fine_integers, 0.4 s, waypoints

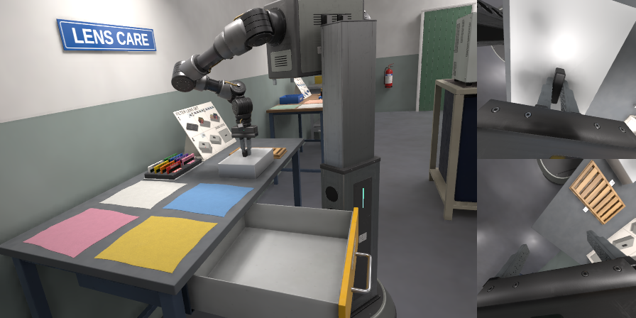R 463 -172 1197, 0 -1 -100, 1 100 -1, 110. L 270 225 921, 0 0 -100, 82 58 0, 16. Base. Camera -895 945 1288, 83 -48 -28, -52 -85 -10
46300,-17223,119694,-131,-31412,83,11000,27027,22511,92131,-14450,-27872,-27,1570,0,0,0

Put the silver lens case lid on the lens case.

46290,-17229,119708,-132,-31414,82,11000,28181,24294,95772,-14455,-27865,-18,9,0,1,1
